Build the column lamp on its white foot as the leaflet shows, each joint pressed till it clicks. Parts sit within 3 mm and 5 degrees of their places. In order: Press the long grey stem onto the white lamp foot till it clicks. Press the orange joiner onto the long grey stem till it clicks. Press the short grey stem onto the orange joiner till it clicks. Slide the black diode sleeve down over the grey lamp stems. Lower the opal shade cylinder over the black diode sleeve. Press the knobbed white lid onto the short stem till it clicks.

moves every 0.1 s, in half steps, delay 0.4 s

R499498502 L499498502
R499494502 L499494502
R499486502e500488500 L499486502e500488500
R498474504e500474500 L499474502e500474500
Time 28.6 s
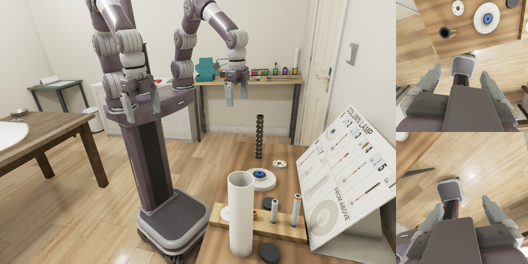C526 R449566419500600501432500427094e418469466 L534571457501600500432500427094e500482508

R498464504e501462498 L498462504e500462500
R499454502e499458502 L498454504e499458502
R499446502e498458504 L499448502e499456502
R499448502e498458504 L499448502e499456502
R499454502e500458500 L499454502e500458500
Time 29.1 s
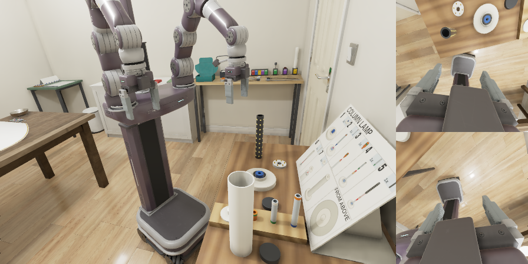C526 R449561419500600501432500427094e417464467 L534566457501600500432500427094e500477508

R499458502e501458498 L499458502e500460500
R499460502e501458498 L499460502e500460500
R499458502e500458500 L499458502e500458500
R498456504e500458500 L499456502e500458500
R498456504e499458502 L498456504e500458500
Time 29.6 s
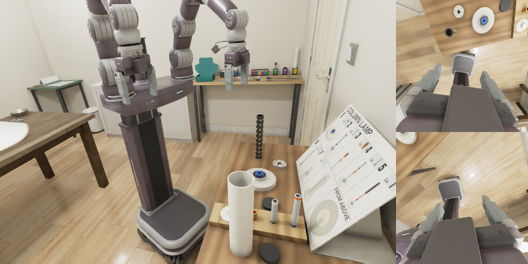C526 R449548419500600501432500427094e417453467 L534554457501600500432500427094e500465508

R498458504e500458500 L498456504e500458500
R499458502e501458498 L498458504e500458500
R499456502e501458498 L499458502e500458500
R499456502e500458500 L499458502e500458500
R497458501e500458500 L497456501e500458500
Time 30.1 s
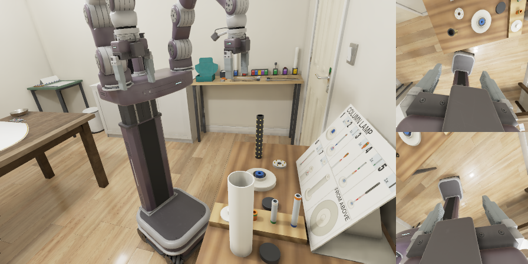C526 R449537419500600501432500427094e417442467 L534542457501600500432500427094e500454508

R497458503e500458500 L497456503e500458500
R498462504e501458498 L498462504e501460498
R499470502e505460493 L499472502e504464495
R499484502e504476495 L499484502e502478496
hold
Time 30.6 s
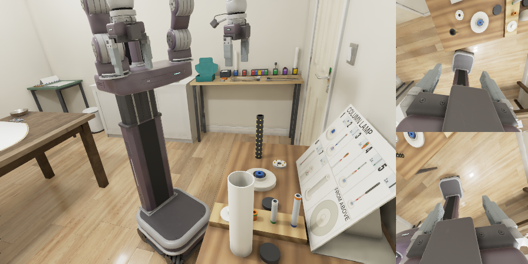C526 R449526419500600501432500427094e417431467 L534531457501600500432500427094e500443508

hold
hold
hold
hold
B502499501
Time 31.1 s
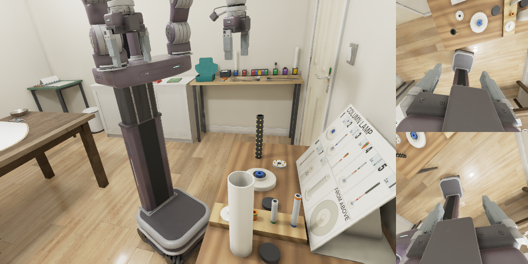C526 R449522419499600501432500427094e418425466 L534528457501600500432500427094e500438508

B508495503
B518488505
B527482508
B536477510
B543472513
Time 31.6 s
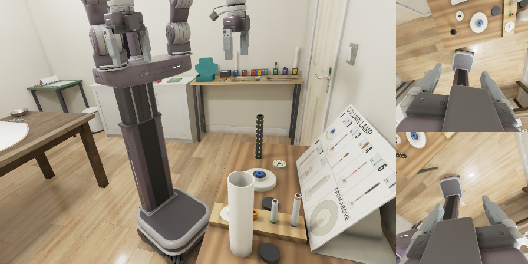C526 R449522418500600501432500426094e418425465 L535527457501600499432500427094e501438507

B549468515
B553466516
B556465516
B558464517
B557464517
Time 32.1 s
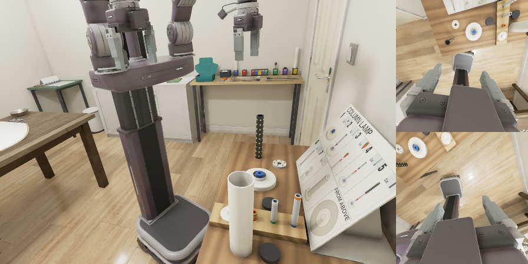C526 R460522396500600501435500424094e426425442 L543528438501600500435500424094e507438487

B555465517
B551467515
B546470514
B539475512
B531480509
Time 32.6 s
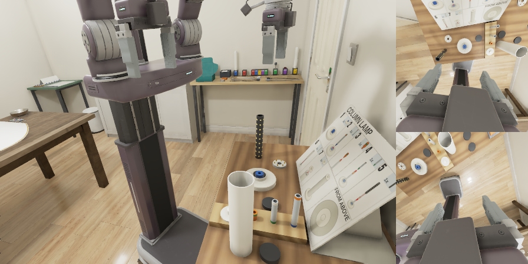C526 R477522363499600501440500420094e441425407 L558528410501600500440500420094e519438457

B522486506
B513491504
hold
hold
hold
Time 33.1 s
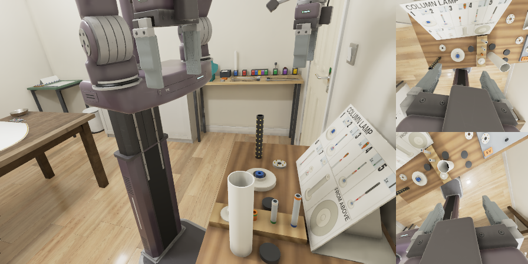C526 R489522342499600501444501417094e451425386 L568528392501600500443500418094e527438439

hold
hold
hold
R500498500
hold
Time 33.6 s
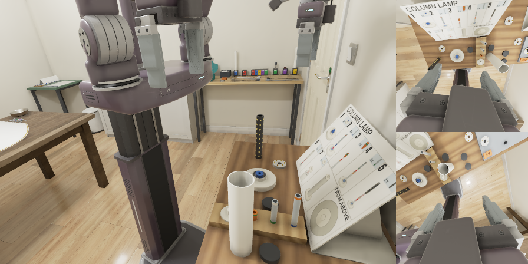C526 R489522342500600501444500417094e452425384 L568527393501600500443500418094e527438437

hold
hold
R515516506 L496512520
R533538509 L493528538
R553558513 L488542560
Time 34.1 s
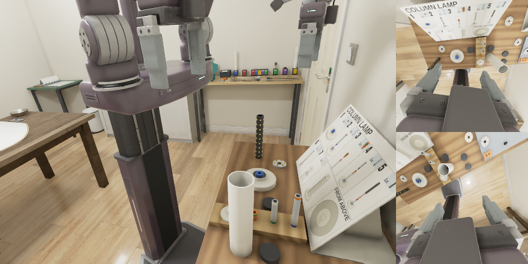C526 R490522341499600501444500417094e452425384 L569528392501600500443500418094e528438437

R567570517 L484552576
R571578521 L482556584
R571580523499500497460 L482558586500500500460
R570582520499500497460 L482560586
R570582520499500497464 L482560584
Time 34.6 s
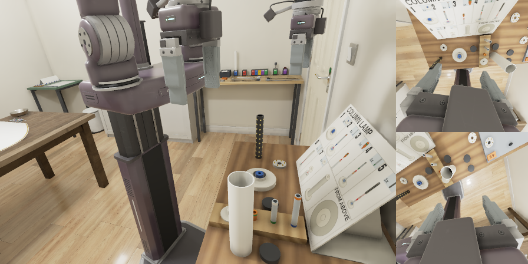C526 R500534344499600501444500417094e462429377 L566536403501600500443500418094e527437442

R572582519 L481560581
R572580519 L481560581
R570580519 L483560582502500501500
R570582519 L481562581
R570582519 L482564579
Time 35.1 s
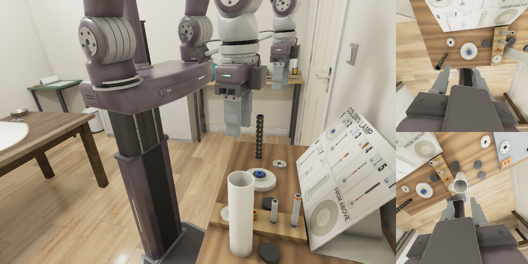C526 R519555349498600500444499417040e484441369 L562553425500600499443499418054e531438447

R572582519 L483564577
R570580520 L482566575
R568582520e535548504 L483564567e543554533
R567582517500500496500e533544503 L490554546e526552526
R565580516e530546502 L493542521e506542516
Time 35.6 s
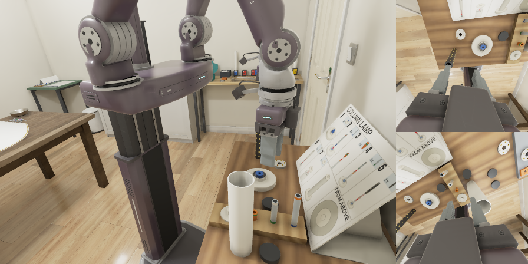C526 R538578353498600500444499417040e504461368 L558571446500600500443499418054e542446453

R547566511 L498522506e498526506
R526550506
R510526502
R502508501
R498500499
